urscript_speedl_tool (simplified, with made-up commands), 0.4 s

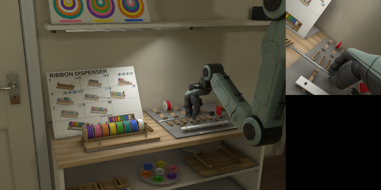R 234 481 1307, 2 100 1, -36 0 93, 3, tips 19 45 148, 31 67 150, 9 67 150, -13 51 68. Base. Camera 542, 0 28 96, 100 0 0

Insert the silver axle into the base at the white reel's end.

speedl(in_tool([0.112, 0.009, 0.001, 0.00, -0.02, 0.00]), a=5)
rq_move(255)
set_thumb([0.000, 0.000, 0.000])
set_index([0.000, 0.000, 0.000])
set_middle([0.000, 0.000, 0.000])
set_ring([0.000, 0.000, 0.000])
set_base([0.000, 0.000, 0.000])
